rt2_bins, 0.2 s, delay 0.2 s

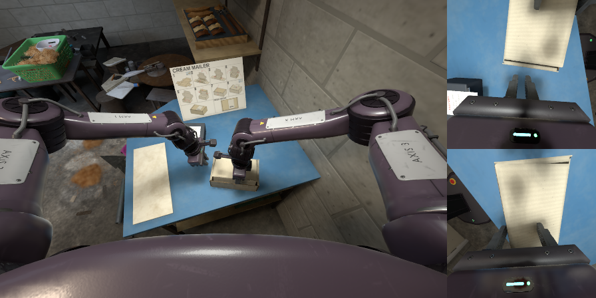R 439 -64 104, 6 -1 -100, 99 -12 6, 64. L 502 81 109, 10 -28 -95, -99 6 -12, 15. Base. Head 0 56. Camera 130 0 764, 56 0 -83, 0 -100 0

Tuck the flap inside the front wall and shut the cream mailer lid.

0 126 128 123 129 132 128 106 144 143 126 136 82 137 181 128 128 128 128 128
